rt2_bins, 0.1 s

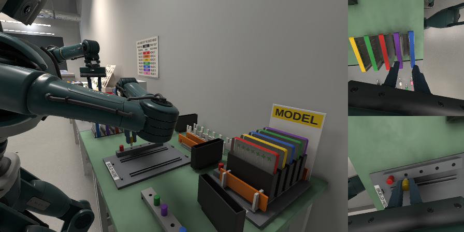R 361 -60 71, -1 0 -100, 100 0 -1, 14. L 304 261 220, -1 0 -100, -95 31 1, 30. Base. Camera 149 -684 358, 53 80 -28, 84 -55 1

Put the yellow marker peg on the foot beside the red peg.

0 128 129 128 128 128 128 254 128 128 128 128 128 128 186 128 128 128
